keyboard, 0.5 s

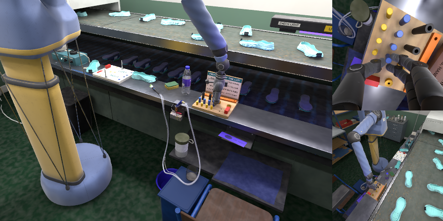R 332 752 1254, -1 100 7, 21 -7 97, 3, tips 0 -14 176, 15 16 178, -15 6 176. Base. Camera 1562, 0 55 83, 100 -1 0

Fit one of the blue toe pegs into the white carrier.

> a58 r58 w18 q1 x3 index 0 -1 0
